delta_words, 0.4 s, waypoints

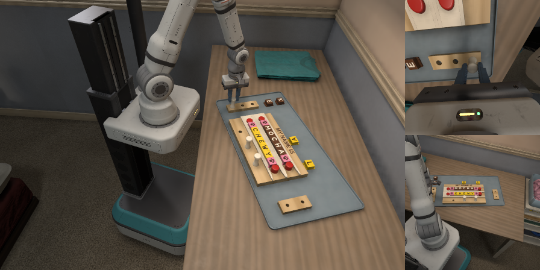R 146 756 978, 0 100 0, -97 0 -23, 24. Base. Camera 826, 0 71 70, 100 -1 0

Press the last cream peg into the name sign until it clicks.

R up 30 near 2 tipaway 0 close 11 B500500500
